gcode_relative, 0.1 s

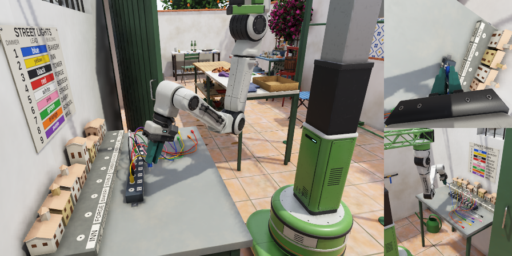R 725 224 171, 35 14 -93, 80 46 38, 11. Base. Camera 681 929 562, -12 -92 -38, -99 15 -3

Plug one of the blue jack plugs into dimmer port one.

G91 G1 X13.2 Y-3.4 Z-5.2 A-5.4 B-0.5 C-1.9 S0.0
